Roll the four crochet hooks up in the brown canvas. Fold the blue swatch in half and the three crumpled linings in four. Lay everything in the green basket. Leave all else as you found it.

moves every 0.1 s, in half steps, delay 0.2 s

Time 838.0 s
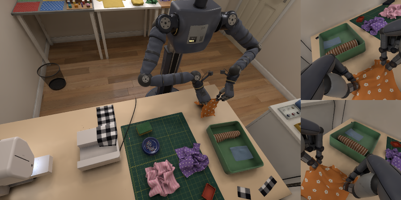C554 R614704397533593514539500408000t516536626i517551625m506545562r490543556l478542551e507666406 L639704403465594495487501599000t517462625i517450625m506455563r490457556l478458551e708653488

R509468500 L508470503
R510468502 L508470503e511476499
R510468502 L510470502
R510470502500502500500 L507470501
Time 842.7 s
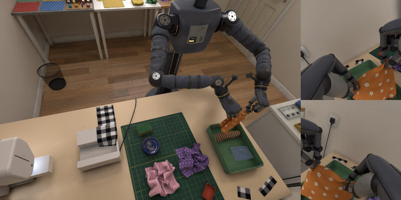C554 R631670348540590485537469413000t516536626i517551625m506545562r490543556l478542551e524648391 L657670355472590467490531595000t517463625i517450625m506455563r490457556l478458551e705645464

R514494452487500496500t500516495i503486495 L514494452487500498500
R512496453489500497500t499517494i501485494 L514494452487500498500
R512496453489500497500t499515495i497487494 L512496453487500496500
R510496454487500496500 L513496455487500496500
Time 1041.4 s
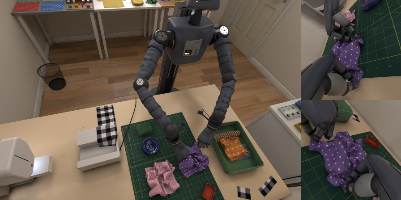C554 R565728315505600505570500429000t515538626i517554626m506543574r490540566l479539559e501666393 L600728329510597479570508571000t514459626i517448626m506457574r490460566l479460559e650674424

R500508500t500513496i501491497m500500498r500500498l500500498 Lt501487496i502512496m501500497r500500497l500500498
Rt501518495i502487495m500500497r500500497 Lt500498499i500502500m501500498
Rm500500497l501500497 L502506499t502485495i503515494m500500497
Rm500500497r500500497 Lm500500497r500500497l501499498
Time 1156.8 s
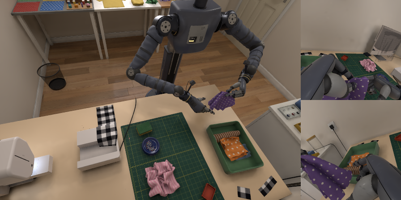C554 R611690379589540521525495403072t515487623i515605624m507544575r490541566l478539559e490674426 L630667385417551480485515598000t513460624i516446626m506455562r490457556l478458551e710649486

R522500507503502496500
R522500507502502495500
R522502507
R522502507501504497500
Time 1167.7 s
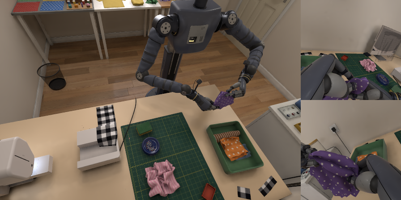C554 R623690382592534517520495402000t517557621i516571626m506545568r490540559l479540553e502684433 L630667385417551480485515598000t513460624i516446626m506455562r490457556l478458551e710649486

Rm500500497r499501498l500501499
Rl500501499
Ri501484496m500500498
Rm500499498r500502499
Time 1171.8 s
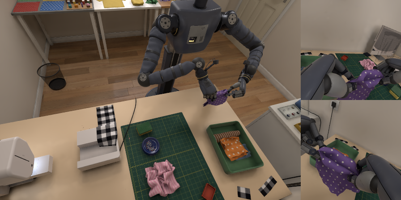C554 R605672382530595497535486407000t517558620i515572625m506545563r490543556l478542551e508662403 L630667385417551480485515598000t513461624i516446626m506455562r490457556l478458551e710649486

R500498500
hold
hold
hold
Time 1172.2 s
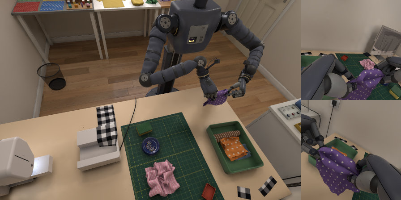C554 R605671382527596497535487407000t517558620i515572625m506545563r490543556l478542551e509662402 L630667385417551480485515598000t513461624i516446626m506455562r490457556l478458551e710649486

hold
hold
R502498495497500499500 L504498495499500498500
R506496490e502492495 L508496489498500496500
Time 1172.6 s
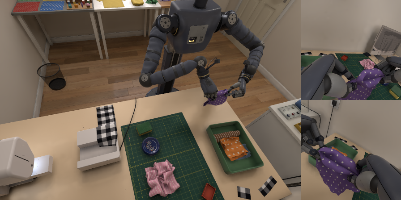C554 R605671383527596497535487407000t517558620i515572625m506545563r490543556l478542551e509662402 L630667385417551480485515598000t513461624i516446626m506455562r490457556l478458551e710649486

R509496486497500499500 L509496486497500495500
R510496484496500497500 L510496484496500493500
R510496484496500497500 L511496483498500492500
R511494483495500498500 L513496482498500492500
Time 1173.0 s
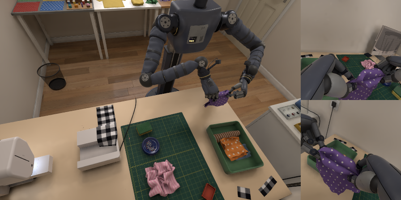C554 R607671380528596495535485408000t517558620i515572625m506545563r490543556l478542551e510661401 L632667383418553479486517598000t513461624i516446626m506455562r490457556l478458551e710649485

R512494480495502498500 L512496480495498491500
R514494479496500497500 L514496479495498491500
R513494477496500497500 L515496476497498490500e502490483
R515496476495500498500 L515496476496500488500
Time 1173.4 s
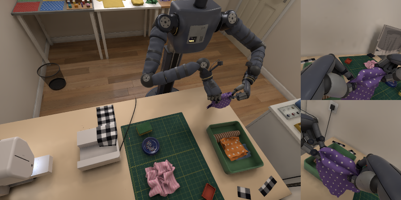C554 R609670376529595492535481408000t517558620i515572625m506545563r490543556l478542551e512660400 L634666378422558477486520597000t513461624i516446626m506455562r490457556l478458551e710648482

R514496475495500498500 L516496474496500488500
R516494474494500497500 L517496473496498488500
R517494471494500497500 L519496472496498488500
R518496470494500497500 L518496470496500488500
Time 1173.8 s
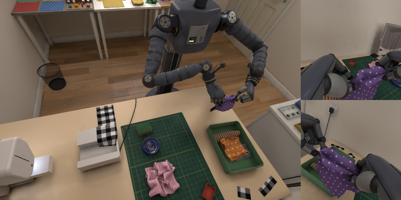C554 R613669370530595488535477409000t517558620i515572625m506545563r490543556l478542551e515660399 L638665372427564475487524596000t513461625i516446626m506455562r490457556l478458551e710646477

R517498468494500497500e511492494 L517498468496500488500
R517498468494500497500e510490493 L519498467494498489500
R519498467494500497500 L519498467494496488500
R521498467494500497500 L521498467495496487500
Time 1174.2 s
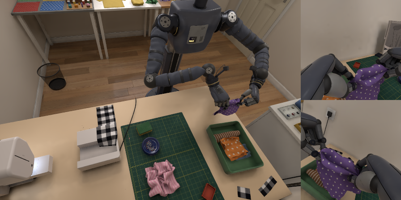C554 R617668363532593484535473410000t517558620i515572625m506545563r490543556l478542551e517658398 L642665365433569472489528595000t513461625i516446626m506455562r490457556l478458551e709645473

R520500465494500497500 L522498464495496487500
R521500462491500496500 L521500462493496486500
R522500459491500496500 L523502461493496486500
R523500458491500496500 L524500460493494486500
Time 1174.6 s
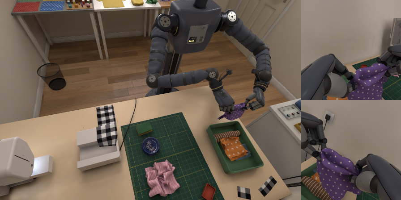C554 R622668355534592479534468412000t517558620i515572625m506545563r490543556l478542551e520658397 L647665357441574467490533594000t514461625i516446626m506455562r490457556l478458551e707645468

R525500458491500496500 L524500460493494486500
R523500458493500495500 L523502458493494486500
R523500457493500495500 L523502458493494486500
R523500457491500496500e518490495 L522502459493494486500
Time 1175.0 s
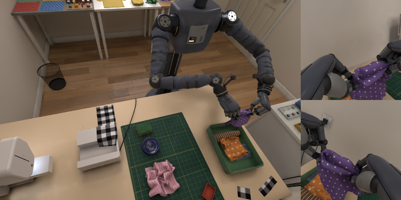C554 R627668346536590474533462414000t517558620i515572625m506545563r490543556l478542551e525658396 L652665348450577461490539591000t514461625i516446626m506455562r490457556l478458551e705645462

R521500458491500496500 L520502460493496486500
R520498460491500496500 L518502461493496486500
R518500461491500496500 L519502463494494488500
R516500462493498495500 L517502464493494490500
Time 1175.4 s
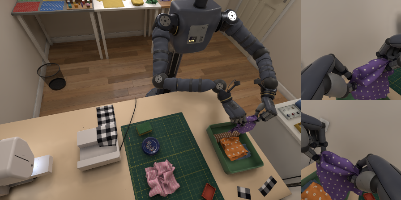C554 R632668336539587469533456416000t517558620i515572625m506545563r490543556l478542551e530656395 L657666339459580456492545589000t514461625i516446626m506455562r490457556l478458551e701645457

R514500466494498497500 L516500465494496492500
R512500467494500497500 L514500466494498492500
R512500467492500497500 L515502468492498493500t503487496i503515495
R512500467492500497500 L514504470493496495500t503485495i503517494
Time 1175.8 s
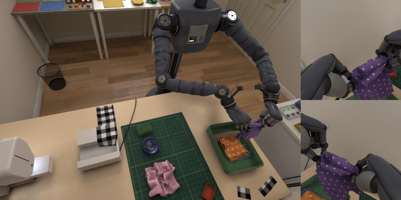C554 R635668330540585466533452419000t517558620i515572625m506545563r490543556l478542551e533655395 L660666332465580451492549587000t514461625i516446626m506455562r490457556l478458551e699645453

R511502469494500497500 L512502471495496494500t503483494i503519493
R510502472494500497500 L512500471495496494500t502484495i502517494
R510502472494500497500 L511500474495498494500t502488496i501512495
R509502473494500497500 L509502475495498496500
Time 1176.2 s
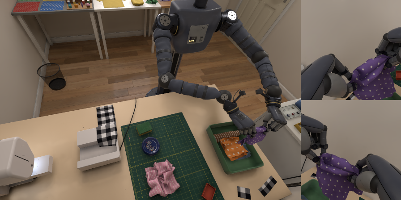C554 R638669322542582462532448421000t517558620i515572625m506545563r490543556l478542551e537654394 L663667325469579447492554584000t514462625i518448626m506455562r490457556l478458551e696645449

R508502476494500497500e514494497 L508500476494498497500t502486496i499512495
R507500478e512492496 L507502478494498497500t503485496
R508500480496500497500e512492498 L508500480495498496500
R506502481495500498500 L506500481495498496500
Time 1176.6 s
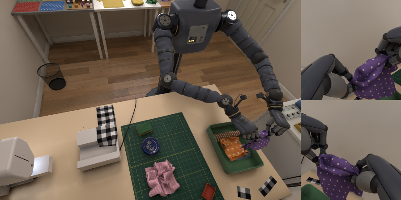C554 R640669316544580458531443424000t517558620i515572625m506545563r490543556l478542551e541652394 L665667319473577443493558581000t513463625i517450625m506455562r490457556l478458551e692644444

R504502482495500498500 L507500483495498496500
R503500485496500497500 L506502486
L504500491499498498500
hold
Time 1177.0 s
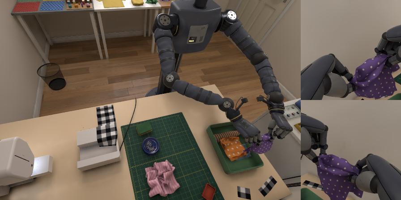C554 R642670312544578456531441425000t517558620i515572625m506545563r490543556l478542551e544652394 L666667315475577441494560580000t513463626i517450625m506455562r490457556l478458551e690643442

hold
Lt503483495i502513495
Lt503481494i502515494
R499500498 Lt503479493i502517493
R500506500 L500506500t502482494i500514494
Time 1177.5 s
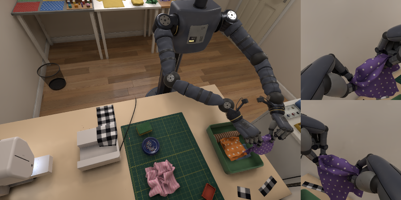C554 R642669312545578456530440426000t517558620i515572625m506545563r490543556l478542551e544651394 L666667315476577440493560580000t513463626i518450625m506455562r490457556l478458551e689643441

R500518500e500518500 L500518500t502484495i499512495e503512501
R498534501e497536499 L498534501e504530500
R500548500e498548501 L500546500t504485496i496509496e503544501
R499554498e502550504 L502556499e498548501
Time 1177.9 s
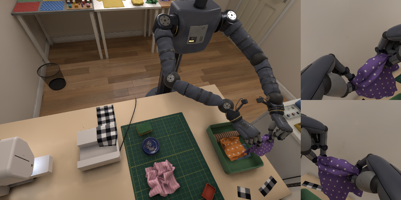C554 R642672312545578456530440426000t517558620i515572625m506545563r490543556l478542551e544655394 L666670315476577440494560580000t510462625i520451625m506455562r490457556l478458551e690646441

R498552501e502548504 L503552501t508484496i503514495e498546501
R498542501e498542501 L501542502t508483495i503515494e500540500
R498536501e500540500 L501538502t508481494i503517493e500540500
R500534500e500538500 L500536500t505484495i498512495e500538500
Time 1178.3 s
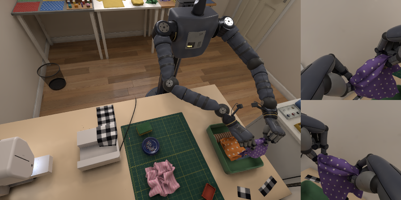C554 R642684312545578456530441426000t517558620i515572625m506545563r490543556l478542551e545665395 L666681315476577440493560580000t510461625i520450625m506455562r490457556l478458551e690656441

R500536500e500538500 L500538500t505486496i497510496e500538500
R498536501e497538499 L502536499t508485496i501512495e502538499
R498530501e496536497 L500530500t507486496i500511496e503538501
Re497522495 Lt508484495i502513494e503524501
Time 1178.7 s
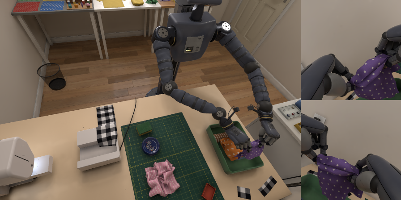C554 R642692312545578456530440426000t517558620i515572625m506545563r490543556l478542551e545674395 L666689315476577440493560580000t508461625i518451625m506455562r490457556l478458551e689664441

Lt508482494i502516493
R498498501 Lt507486496i500511496
Lt507485496i500511496
Lt508483495i502515494
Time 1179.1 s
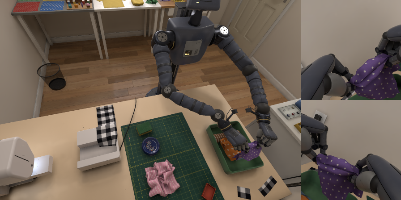C554 R642694312545578456530440426000t517558620i515572625m506545563r490543556l478542551e544676394 L666692314476577440493560580000t508461625i518451625m506455562r490457556l478458551e690667441

Lt508482494i502516493
Lt508480493i502517492
Lt506486496i498510496
hold
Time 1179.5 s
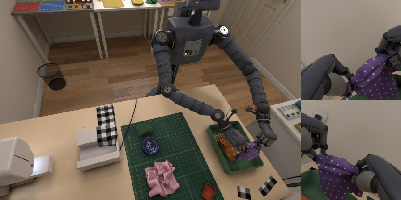C554 R642695312545578456530440426000t517558620i515572625m506545563r490543556l478542551e544676394 L666692314476577440493560580000t510460625i522452625m506455562r490457556l478458551e690667441

Lt507485495i500513494
Lt507487496i499511495
hold
Lt508486496i501513495
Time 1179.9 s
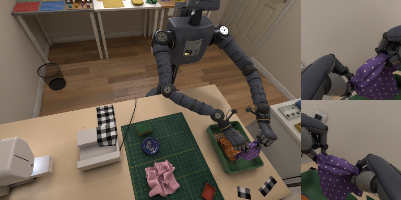C554 R642695312545578456530440426000t517558620i515572625m506545563r490543556l478542551e544676394 L666692314476577440493560580000t509460625i520451625m506455562r490457556l478458551e690667441

Lt509484495i502515494
R499498503 L499500503t509481494i502518492
R497494506 L499496507t509478493i503519491
R494490510503500501500 L499492512501500502500t510476492i504521490
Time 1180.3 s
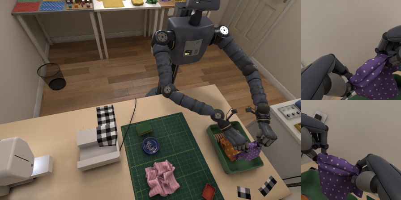C554 R642695312545578456530440426000t517558620i515572625m506545563r490543556l478542551e544676394 L666692314476577440493560580000t508460625i518451625m506455562r490457556l478458551e690667441

R494488514 L498488513503502501500t509479493i503519491
R494486514503500501500 L496488513503502501500t510477492i504521490
R493486517503500501500 L495488516504500503500t510476491i504522489
R493486517504500500500 L492488520504500503500
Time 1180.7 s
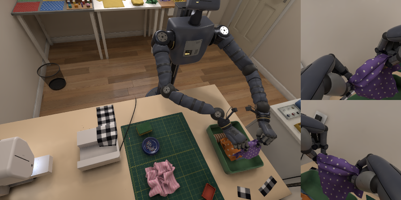C554 R641693314544579457531441425000t517558620i515572625m506545563r490543556l478542551e543676394 L665691316475577441494559580000t507460625i517450625m506455562r490457556l478458551e691668442

R492486520504500500500 L492486520504500503500
R491484523503500501500 L491488523504502503500
R490486523504500500500 L491488523505502502500
R489488526505500502500 L491488525
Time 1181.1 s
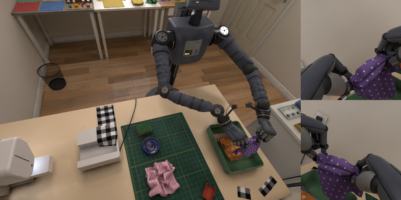C554 R640690318544580459531444423000t517558620i515572625m506545563r490543556l478542551e539677393 L663688321473578443492557582000t507459624i517450625m506455562r490457556l478458551e694669446

R490488528505500502500 L490488528504500503500
R489490531505500502500 L489490531505502504500
R487490532505500502500 L487492532506502503500
R486490534507500501500e478496496 L487492532506502503500
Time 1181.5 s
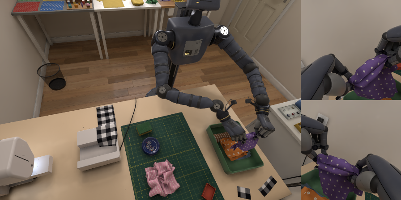C554 R637687324543582462531447421000t517558620i515572625m506545563r490543556l478542551e535677393 L661686326472579446492554584000t507459624i517450625m506455562r490457556l478458551e697669450

R485490537508500503500e478496496 L484492535507502505500t510478492i504521490
R485490540508500503500e478498498 L485492540510502506500t509480493i503519491
R482492543510498502500e480502501 L484494542510502506500t510478492i504521490
R480492544510498502500e480502501 L482492543510502506500t510476491i504523489
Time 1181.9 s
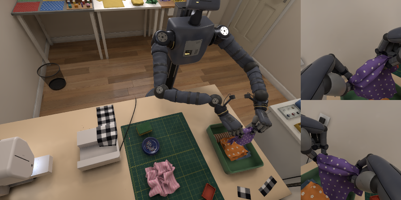C554 R634686332542584466532451419000t517558620i515572625m506545563r490543556l478542551e531677393 L658684334468581450491550586000t507459624i517450625m506455562r490457556l478458551e700670454

R481492546511500503500 L481494546510502506500
R479494547511500503500 L481494546510502506500
R480494549510500502500 L481496546510504506500
R481496546510500502500 L481496546508504507500t509479493i503520491
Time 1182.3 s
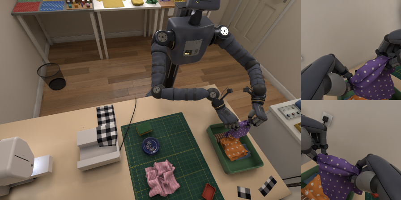C554 R630684342540587472533458416000t517558620i515572625m506545563r490543556l478542551e527678393 L655683344464583457490543590000t507459624i517450625m506455562r490457556l478458551e703669459

R480496544511500503500 L481498546508502507500t510477492i504521490
R482496543509500504500 L482498543510502506500t509479493i503519491
R484498542509500504500e486498498 L483500541510502506500t509481493i502517492
R483500541510500502500 L485500540510502506500t510483494i503516493
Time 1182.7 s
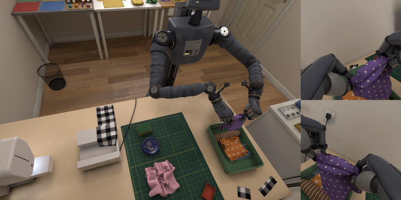C554 R626683352539590478533464413000t517558620i515572625m506545563r490543556l478542551e524679394 L650682354459583462490537592000t507460625i517450625m506455562r490457556l478458551e706669464

R482500539510500502500 L485500540507502505500t508487496i501512495
R484500538510500502500 L484500538507502505500e512490519
R485500537508500503500 L484502535510502506500t509487497
R484500535509500504500 L486502534510500506500
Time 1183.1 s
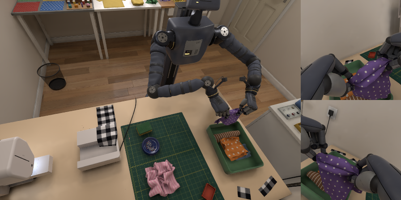C554 R623683361538591484534471410000t517558620i515572625m506545563r490543556l478542551e521680395 L647682363456584468489531595000t507460624i517450625m506455562r490457556l478458551e708668468

R485500532508500503500 L486502534507500505500
R485500532508498503500 L487502532507502505500
R487502532508498503500 L487504532507502505500
R488502529508500503500 L488504529507502505500
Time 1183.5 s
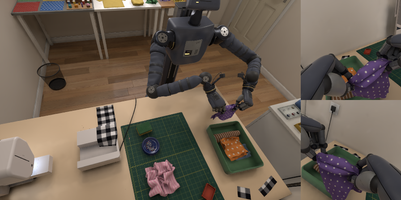C554 R620684369536593490534477409000t517558620i515572625m506545563r490543556l478542551e520681395 L644683370452584473489524596000t507460624i517450625m506455562r490457556l478458551e710667472

R489502526507500501500 L489502526506500503500
R489502526505500502500 L491502525506500503500
R488502524505500502500 L490504523506502503500
R491502523505500502500e495496498 L491504521505502504500
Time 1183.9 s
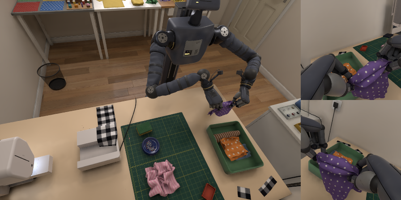C554 R617684375535594495535482408000t517558621i515572625m506545563r490543556l478542551e519682396 L641683376449583478488519597000t507460624i517450625m506455562r490457556l478458551e711667474

R491502518505500502500 L491502518505500504500
R494502514 L494502514504500503500
R497502506503500501500
R498500501
